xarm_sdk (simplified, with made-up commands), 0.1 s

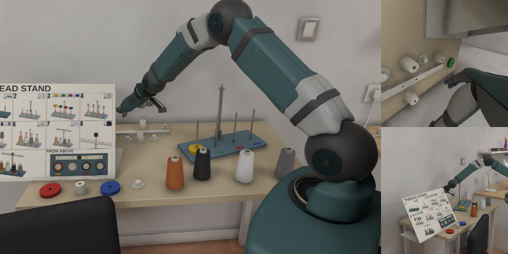R 789 -164 897, 48 -69 -54, 66 69 -31, 96, tips 15 -12 123, 24 106 124, 6 106 126. Base. Camera 22 497 1309, 54 -72 -44, -79 -61 3
arm.set_servo_cartesian([789.4, -164.1, 896.5, -150.1, 51.8, 160.8])
arm.set_gripper_position(850)
arm.move_thumb(14.7, -11.8, 123.0)
arm.move_index(24.0, 105.8, 124.3)
arm.move_middle(6.0, 106.1, 125.8)
base.move(0.0, 0.0, 0.0)

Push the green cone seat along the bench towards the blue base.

arm.set_servo_cartesian([830.2, -164.2, 897.0, -138.0, 53.3, 176.9])
arm.move_thumb(14.8, -11.9, 122.9)
arm.move_index(23.9, 105.8, 124.5)
arm.move_middle(5.9, 106.3, 125.8)
base.move(-0.1, 0.0, 0.0)
